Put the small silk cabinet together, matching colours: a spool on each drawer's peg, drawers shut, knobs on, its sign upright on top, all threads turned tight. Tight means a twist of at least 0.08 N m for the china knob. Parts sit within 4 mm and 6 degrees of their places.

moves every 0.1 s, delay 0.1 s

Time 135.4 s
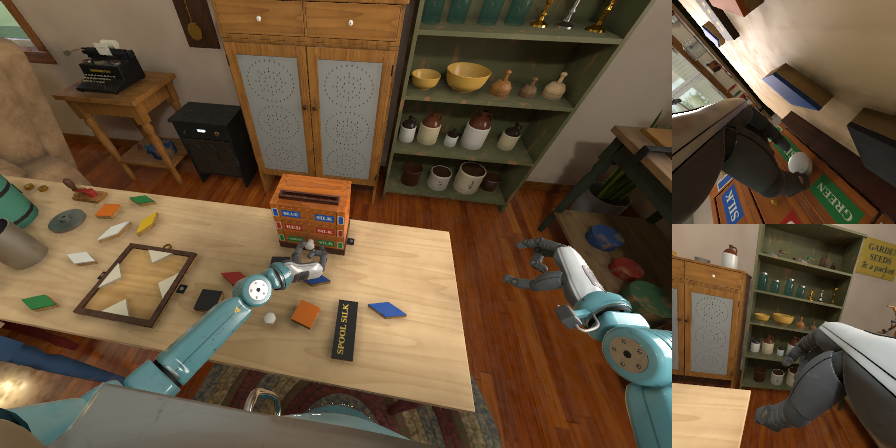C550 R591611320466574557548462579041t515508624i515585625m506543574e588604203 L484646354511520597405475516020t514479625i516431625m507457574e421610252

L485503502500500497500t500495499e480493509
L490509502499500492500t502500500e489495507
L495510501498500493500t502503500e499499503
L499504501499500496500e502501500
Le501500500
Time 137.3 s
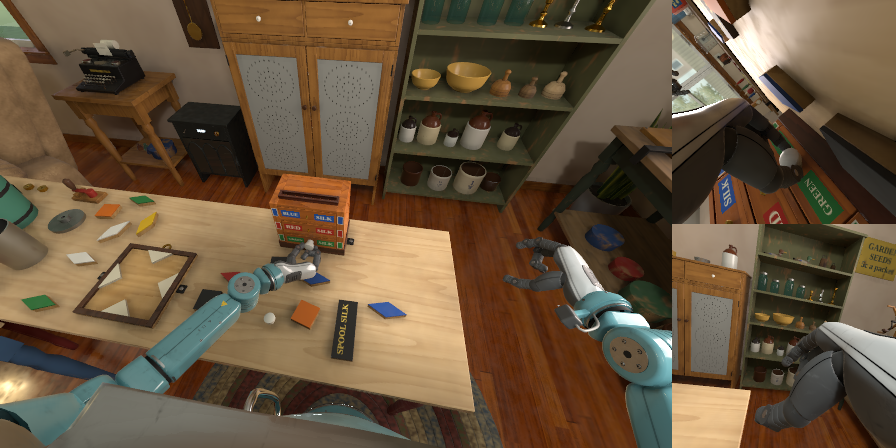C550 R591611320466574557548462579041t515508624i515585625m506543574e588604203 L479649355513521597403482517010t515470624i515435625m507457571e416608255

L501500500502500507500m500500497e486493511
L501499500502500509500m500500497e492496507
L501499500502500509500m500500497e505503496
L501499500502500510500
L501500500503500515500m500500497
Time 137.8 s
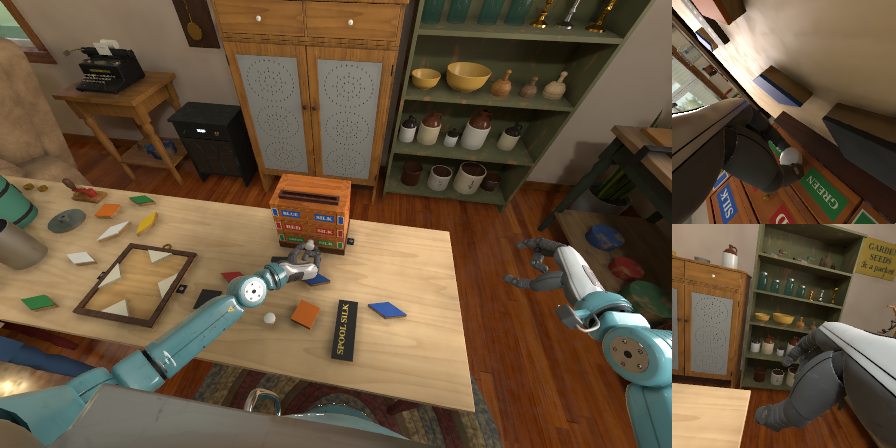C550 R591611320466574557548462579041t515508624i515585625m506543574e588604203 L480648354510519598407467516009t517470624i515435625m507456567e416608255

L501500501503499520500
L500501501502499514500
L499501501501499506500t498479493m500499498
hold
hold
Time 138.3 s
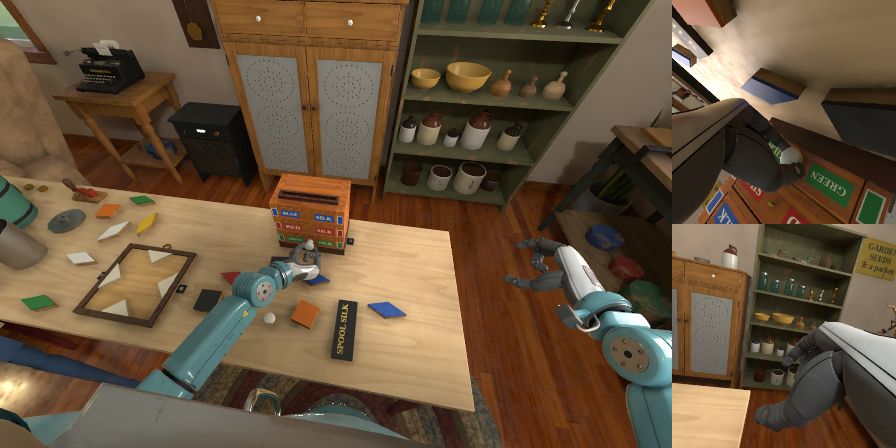C550 R591611320466574557548462579041t515508624i515585625m506543574e588604203 L479648355506518598414450514010t518470624i515435625m507456564e426611249

hold
Lt497483495i503516495
L500500501t499494499i501505499
L500500501499500501500t500501500i500499500
L500500500i500498500
L500501496t500501500i500498500
L499501492t500502500i500498500
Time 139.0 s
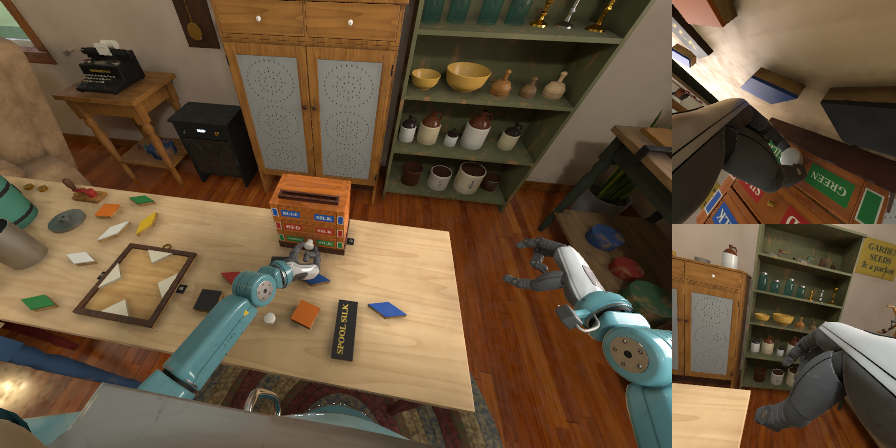C550 R591611320466574557548462579041t515508624i515585625m506543574e588604203 L479648354506518598415450515013t519472624i515433625m507455563e426611249

L498500488
L498500486i500501500m500500501
L498500490t498502500i501500500m500501505
Lt497502500i500499500m500502507
Lm500501507
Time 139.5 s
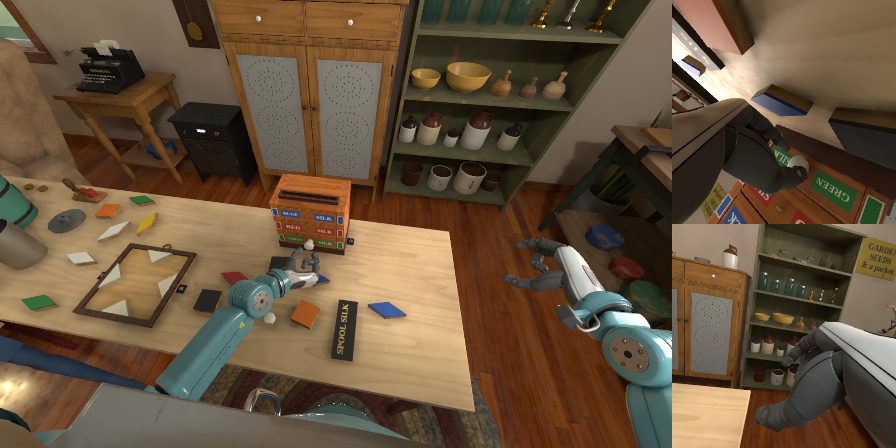C550 R591611320466574557548462579041t515508624i515585625m506543574e588604203 L478648349506518598415450515016t517475624i515432625m507457568e425612244

Lm499500506
L501500501500500499500m499500502
L501500503500500493500m500500502
L502500506499500487500m500499502e478494517
L502499508498500484500t499500500
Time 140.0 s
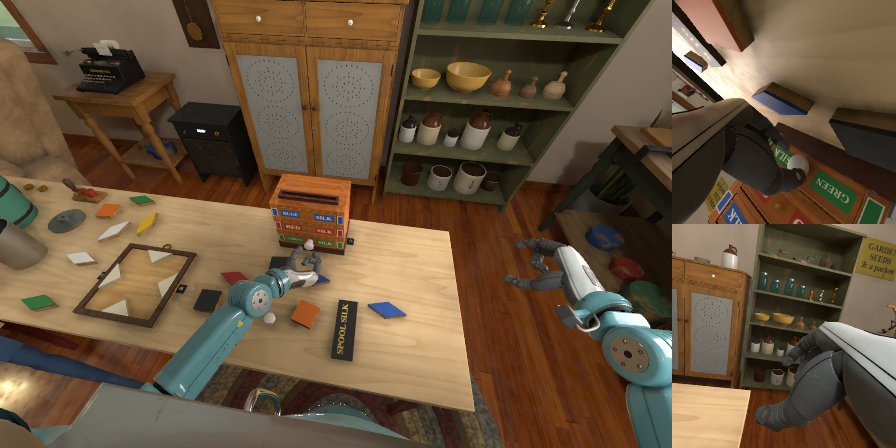C550 R591611320466574557548462579041t515508624i515585625m506543574e588604203 L479648351508518598410458515017t516475624i515430625m506457573e421611247

L502499509497501484500
L503499507498501486500e464479540
L502500506498500489500e465472547
L499501504498500491500e470467551
L496501503498500494500e480474537
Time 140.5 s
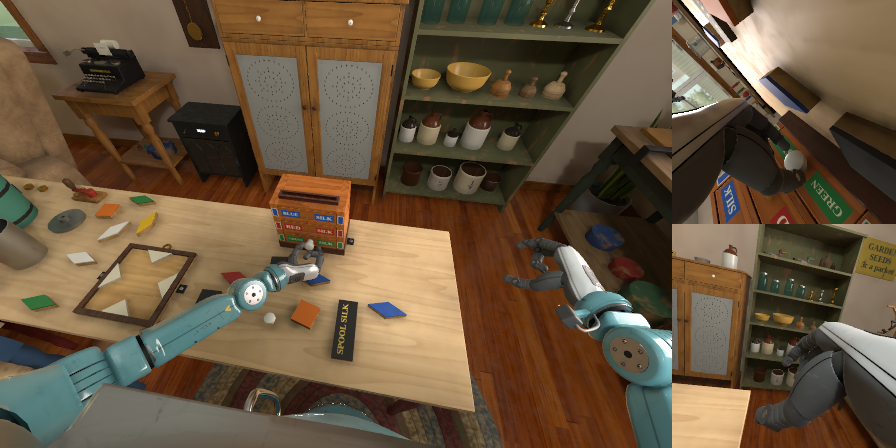C550 R591611320466574557548462579041t515508624i515585625m506543574e588604203 L480648354512519597403481516018t515476625i515430625m506456574e405599268

Le492487516
hold
hold
hold
hold
hold
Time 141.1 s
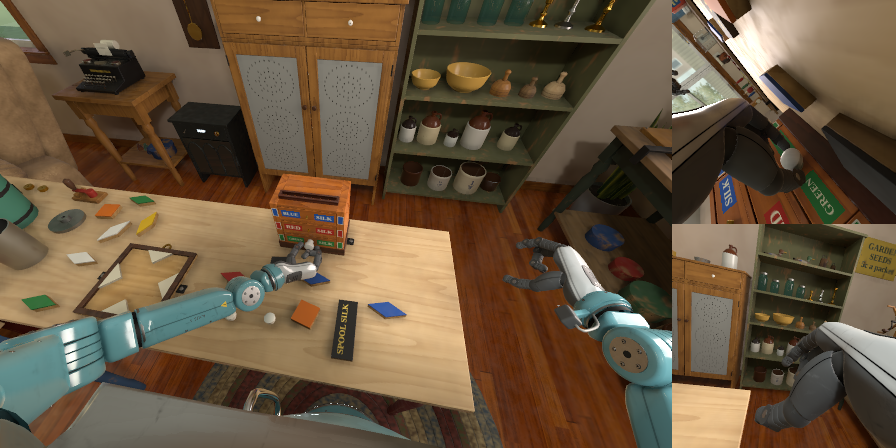C550 R591611320466574557548462579041t515508624i515585625m506543574e588604203 L479648355513520597403483516018t515476625i515430625m506456574e403596272

L501500500
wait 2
Lt500498500
Lt500494500i500504500
hold
Lt500499500i500504500
Li500504500
Lt501492498i501506499m500500499
Lt502481495i502514496m500500497
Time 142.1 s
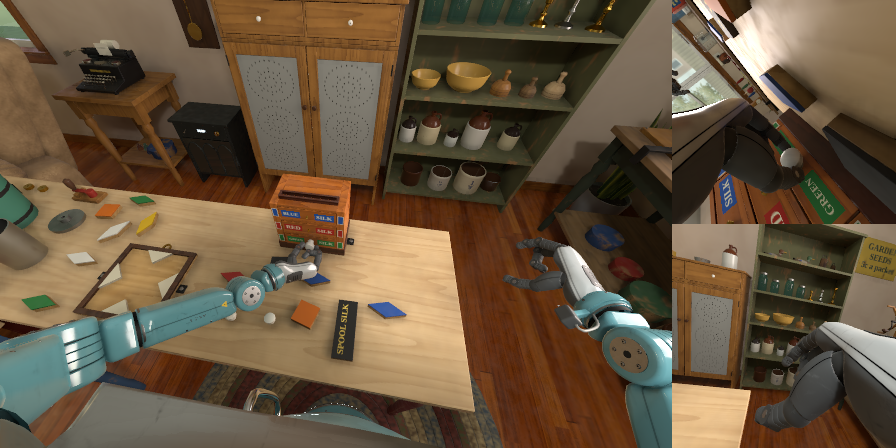C550 R591611320466574557548462579041t515508624i515585625m506543574e588604203 L480648355513520597403483516012t515473625i515435625m506456574e403596272

Lt503473490i504522491
Lt503474490i504523491m500500497
L501501500501500503500t503474490i504524491m500500497
L501501500501500506500t502474491m500500497e505510488
L501500500501500508500m500500497
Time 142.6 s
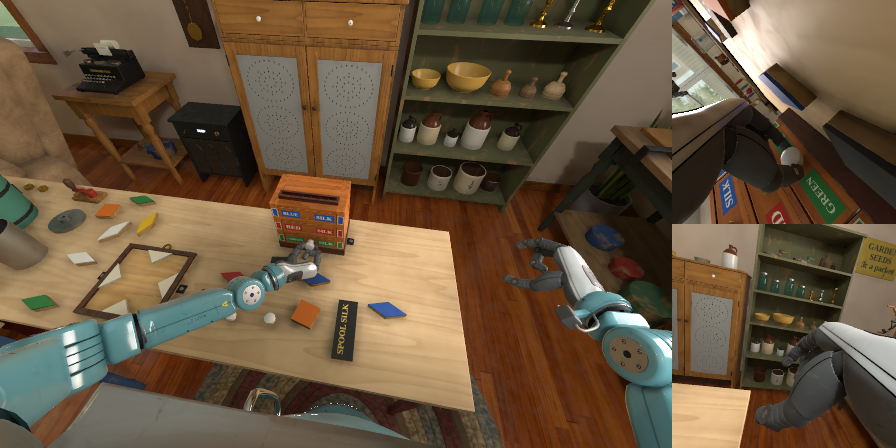C550 R591611320466574557548462579041t515508624i515585625m506543574e588604203 L480648355512520597404479516009t516470624i517435625m506456569e404598270

L501501500501500509500m500500497e499498503
L501501500502500509500
L502501500502501512500t501474490m500500497
L501501500503501518500
L499502500502500518500
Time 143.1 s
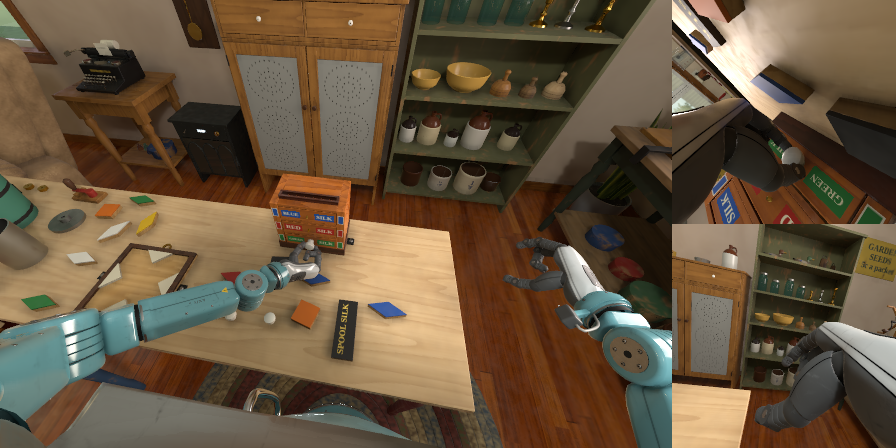C550 R591611320466574557548462579041t515508624i515585625m506543574e588604203 L480648355508518598410459515010t518471625i517436625m506456565e402591279

L498502500501500511500i502523491m500499498
hold
hold
hold
L499502501500499501500t500485496i502513496
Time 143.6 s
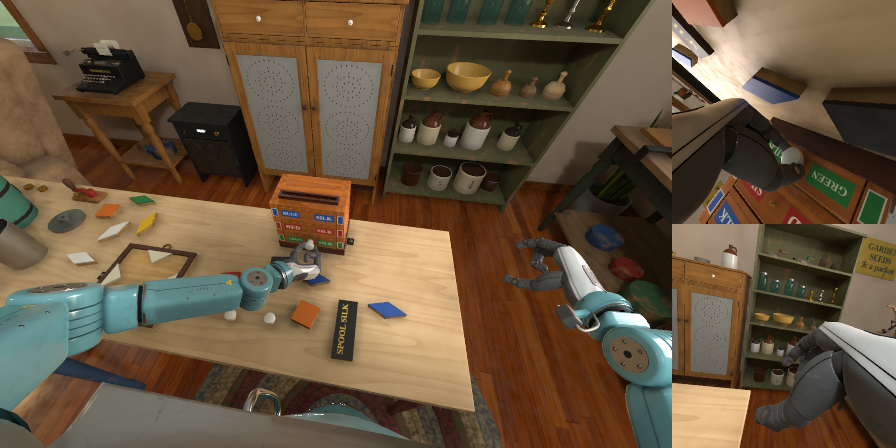C550 R591611320466574557548462579041t515508624i515585625m506543574e588604203 L480648355507518598414451515010t518470624i516436625m506455563e402588283

L499502502t500499500i500501500
L499502501499499501500t500501500i500499500
L499502500t500501500i500499500
L499501497t501501500i501498500
L498500492t501502500i501498500
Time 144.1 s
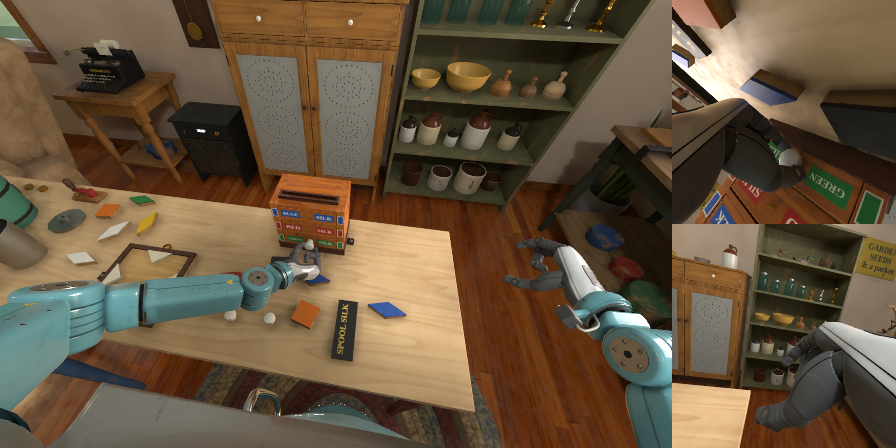C550 R591611320466574557548462579041t515508624i515585625m506543574e588604203 L479649354505519598415449514014t517473625i516433625m506455563e402588283

L498499488t501502500
L498499486t500503500i500499500m500501503
L499500491t498502500i499499500m500501507
L499500497m500502507
Lm500500506
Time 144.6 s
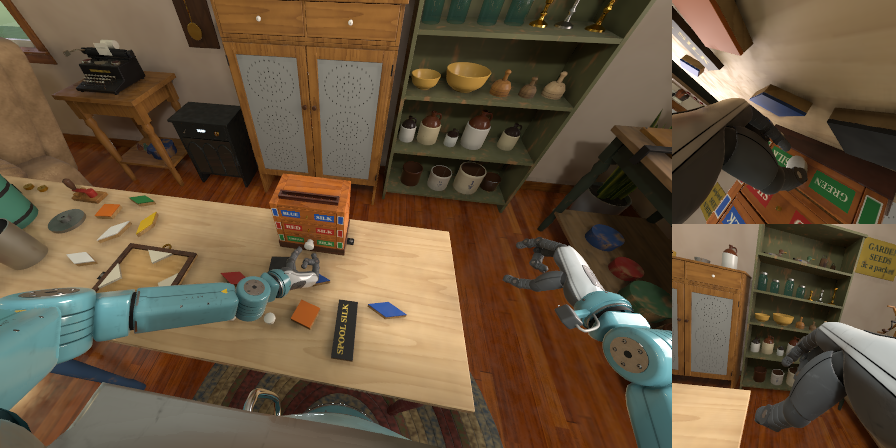C550 R591611320466574557548462579041t515508624i515585625m506543574e588604203 L478649349505518598415450514017t517476625i516431625m506457569e400588281

Lm500500505
L501500500500500499500m500500502
L501499503499500493500m500500502
L502499507498500487500
L502499508498501484500
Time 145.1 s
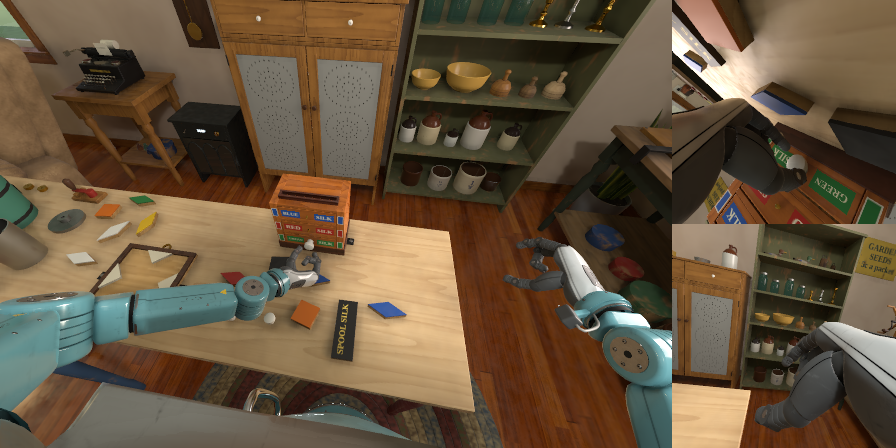C550 R591611320466574557548462579041t515508624i515585625m506543574e588604203 L479648351507519598410458515017t516476625i515431625m506457573e400591278

L503498507498501485500t499500499
L504497506499501487500
L503498506499501490500t499500500
L502499506499500492500e539535453
L497501504499499494500e548532453
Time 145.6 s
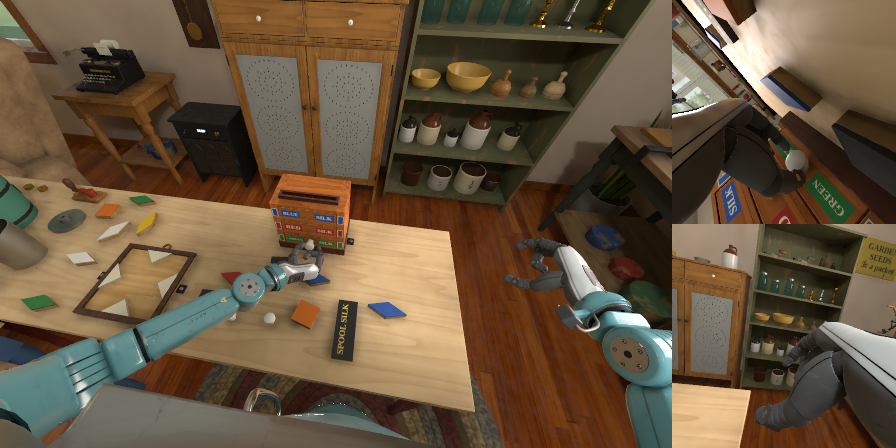C550 R591611320466574557548462579041t515508624i515585625m506543574e588604203 L481647354513520597404479517018t515477625i515431625m506457574e410605260

L493504501499499496500e533518469
Le512506489
hold
L500499501
hold
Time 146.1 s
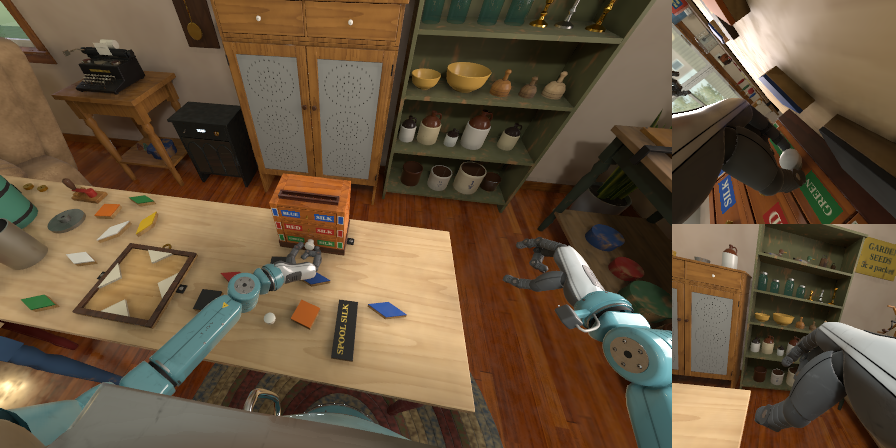C550 R591611320466574557548462579041t515508624i515585625m506543574e588604203 L479649354513521597403483517017t515476625i515431625m506457574e419609252

L500499500
L499499500
L499499500
hold
hold
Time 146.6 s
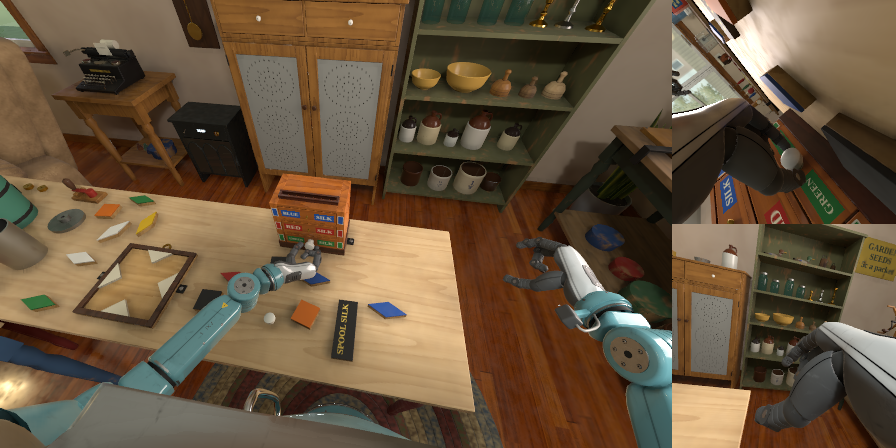C550 R591611320466574557548462579041t515508624i515585625m506543574e588604203 L479648354513520597403483517017t515476625i515431625m506457574e418609252

Lt500496500i499503500
Lt500494500i499504500
Lt500494500i500505500
Lt500495500i501500500
Lt500494498i501506498
Lt502484495i503517495m500500498
Lt503475490i504527490m500500497
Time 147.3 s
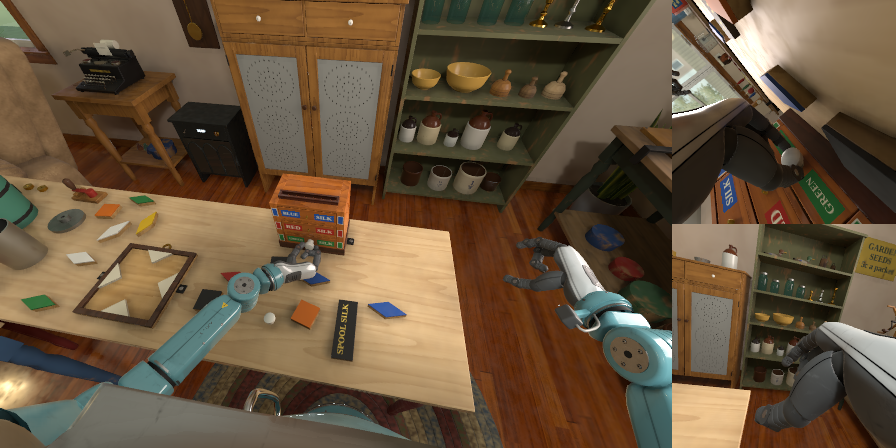C550 R591611320466574557548462579041t515508624i515585625m506543574e588604203 L479648354513520597403483517010t515470624i515434625m506457573e418609253

Lt503473489i504528489m500500497
L500501500500500502500m500500497
L500502500501500507500m500500497e492496506
L502501501502500512500i493525489m500500497e497498503
L504498500503500514500i491517492m500500497
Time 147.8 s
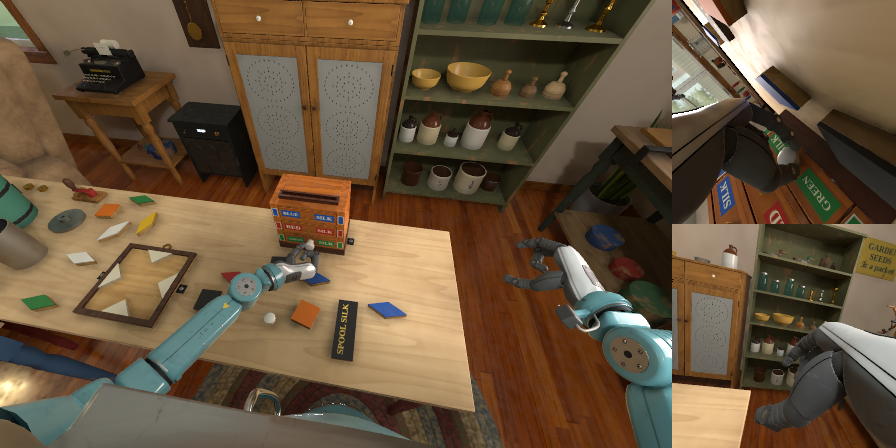C550 R591611320466574557548462579041t515508624i515585625m506543574e589604203 L478649355511520597405474516000t512465622i527446623m507457568e417608254

L506497500504500518500
L506495501504500520500t506477491i497517492m500500497
L506492502503500514500e524506492
L505492501502500506500t499481492i500517492m500499497e510502498
hold
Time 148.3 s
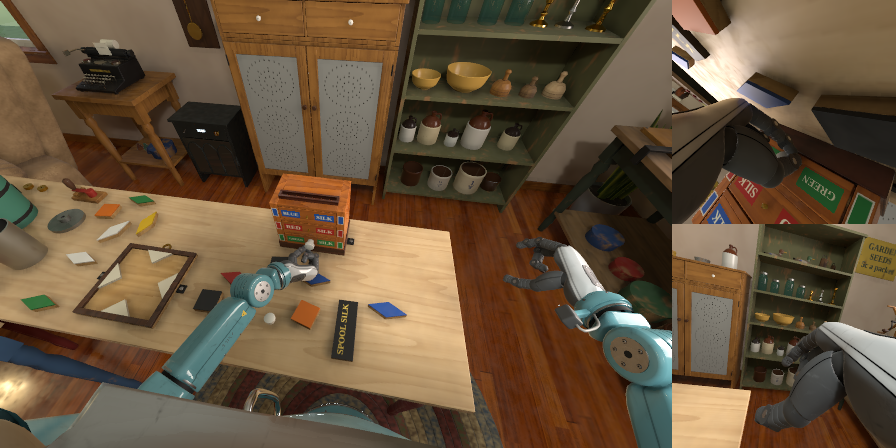C550 R591611320466574557548462579041t515508624i515585625m506543574e589604203 L478650355506519598415449515000t521459621i523449622m507456564e427611249

Lt497481492
L506494501m500499499
L508492502502500499500t496488495i496510495m500500502
L511490502502500498500t495503500i495498500m500500506
L511489502t494516503i495486503m500501510
L511487501t495517503i497481504m500501509
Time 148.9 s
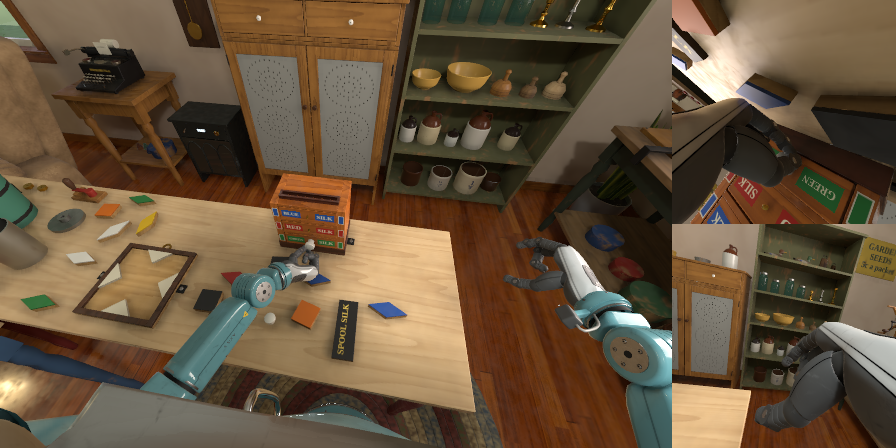C550 R591611319466574557548462579041t515508624i515585625m506543574e589604202 L479650354505519598415449515000t519461622i519448622m507456567e428612248

L510487498t495516502i496478504
L510488494t498506500i495479503
L500499488t500501500i496493500
L496500486i499502500
L497500490i500505499
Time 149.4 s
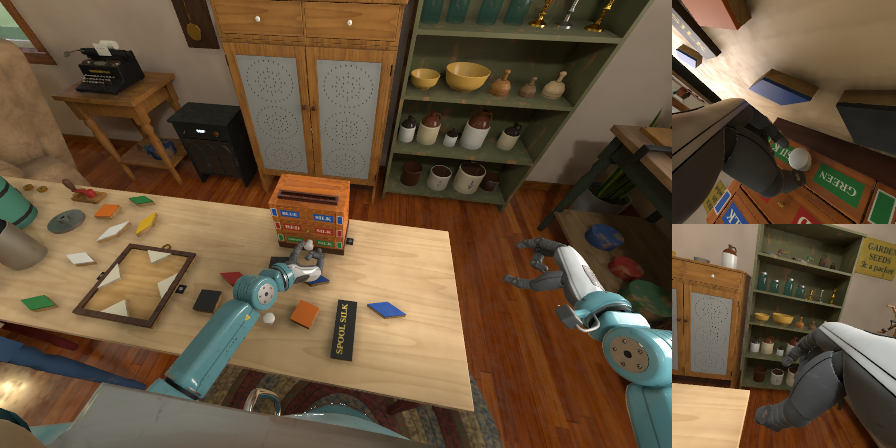C550 R591611320466574557548462579041t515508624i515585625m506543574e588604203 L480647351506517598414450514021t515477624i514425626m507457574e428612244

Lt500499500i501505500
hold
hold
hold
hold
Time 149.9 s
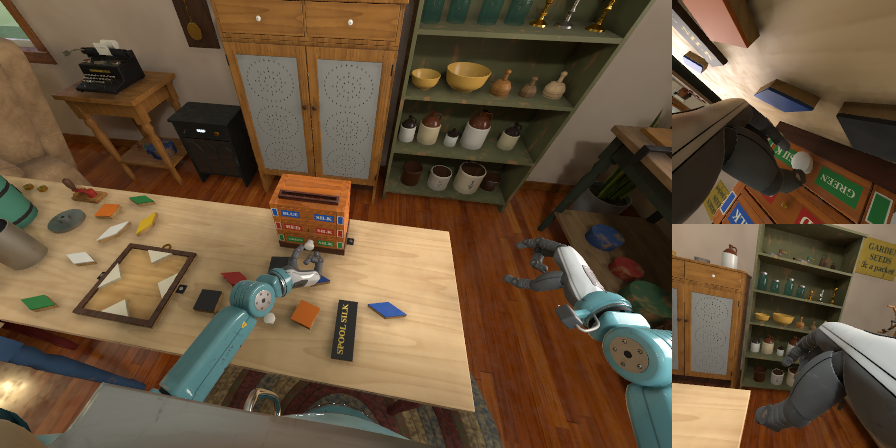C550 R591611320466574557548462579041t515508624i515585625m506543574e588604203 L480647350506517598414450514018t515476624i515430626m507457574e427612243

L500501500499500494500
L498503501498500489500
L497504502498501486500
L498502502498501486500e465488523
L501500504498501488500
